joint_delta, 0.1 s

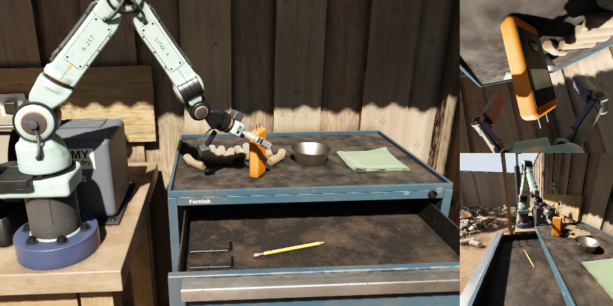R joints 79 33 5 123 -15 -30 -17, 186 -449 1054, 45 -71 -55, 86 52 3, 92. Camera -802 -338 1371, 94 -4 -33, -5 -100 -1

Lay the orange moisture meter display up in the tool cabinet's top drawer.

R415493514504713488726500
